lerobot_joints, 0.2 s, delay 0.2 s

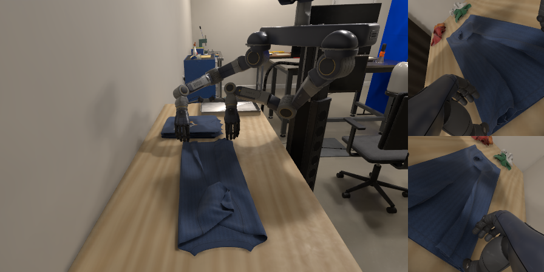R joints 66 66 -94 79 97 -59 -58, 498 -267 57, 0 0 -100, 46 89 0, 48, tips 15 15 124, 21 79 125, 4 78 125, -13 79 122, -28 80 109. L joints -91 46 38 61 -63 -110 103, 309 -157 58, 0 0 -100, -58 -81 0, 48, tips 15 -16 124, 21 -78 125, 4 -78 125, -12 -79 122, -27 -81 109. Torso joints 623. Base. Camera 1001 730 570, -47 -78 -42, -84 53 -3
{"right_j1.pos": 65.8, "right_j2.pos": 65.5, "right_j3.pos": -93.7, "right_j4.pos": 78.7, "right_j5.pos": 97.1, "right_j6.pos": -58.7, "right_j7.pos": -57.9, "right_grip.pos": 50, "right_thumb_x.pos": 15.2, "right_thumb_y.pos": 15.2, "right_thumb_z.pos": 124.2, "right_index_x.pos": 21.5, "right_index_y.pos": 78.5, "right_index_z.pos": 125.0, "right_middle_x.pos": 4.1, "right_middle_y.pos": 78.4, "right_middle_z.pos": 125.4, "right_ring_x.pos": -12.7, "right_ring_y.pos": 78.6, "right_ring_z.pos": 121.7, "right_little_x.pos": -28.0, "right_little_y.pos": 80.3, "right_little_z.pos": 109.2, "left_j1.pos": -90.6, "left_j2.pos": 45.7, "left_j3.pos": 37.5, "left_j4.pos": 60.6, "left_j5.pos": -62.5, "left_j6.pos": -110.1, "left_j7.pos": 103.2, "left_grip.pos": 50, "left_thumb_x.pos": 14.8, "left_thumb_y.pos": -15.5, "left_thumb_z.pos": 124.4, "left_index_x.pos": 20.9, "left_index_y.pos": -78.2, "left_index_z.pos": 125.4, "left_middle_x.pos": 3.9, "left_middle_y.pos": -78.4, "left_middle_z.pos": 125.3, "left_ring_x.pos": -12.4, "left_ring_y.pos": -78.8, "left_ring_z.pos": 121.5, "left_little_x.pos": -27.3, "left_little_y.pos": -81.0, "left_little_z.pos": 109.0, "t1.pos": 623.1, "forward.pos": 0.0, "left.pos": 0.0, "turn_left.pos": 0.0}

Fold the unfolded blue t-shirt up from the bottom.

{"right_j1.pos": 65.3, "right_j2.pos": 64.5, "right_j3.pos": -95.4, "right_j4.pos": 77.0, "right_j5.pos": 97.4, "right_j6.pos": -56.8, "right_j7.pos": -59.5, "right_grip.pos": 51, "right_thumb_x.pos": 15.3, "right_thumb_y.pos": 14.9, "right_thumb_z.pos": 124.2, "right_index_x.pos": 21.4, "right_index_y.pos": 78.7, "right_index_z.pos": 125.0, "right_middle_x.pos": 4.2, "right_middle_y.pos": 78.5, "right_middle_z.pos": 125.3, "right_ring_x.pos": -12.6, "right_ring_y.pos": 78.7, "right_ring_z.pos": 121.7, "right_little_x.pos": -28.0, "right_little_y.pos": 80.5, "right_little_z.pos": 109.1, "left_j1.pos": -90.3, "left_j2.pos": 44.6, "left_j3.pos": 38.0, "left_j4.pos": 59.0, "left_j5.pos": -61.7, "left_j6.pos": -108.2, "left_j7.pos": 104.8, "left_grip.pos": 50, "left_thumb_x.pos": 14.9, "left_thumb_y.pos": -15.3, "left_thumb_z.pos": 124.4, "left_index_x.pos": 20.9, "left_index_y.pos": -78.4, "left_index_z.pos": 125.5, "left_middle_x.pos": 3.9, "left_middle_y.pos": -78.5, "left_middle_z.pos": 125.2, "left_ring_x.pos": -12.4, "left_ring_y.pos": -79.0, "left_ring_z.pos": 121.6, "left_little_x.pos": -27.2, "left_little_y.pos": -81.2, "left_little_z.pos": 108.9, "t1.pos": 622.9, "forward.pos": 0.1, "left.pos": 0.1, "turn_left.pos": 0.0}
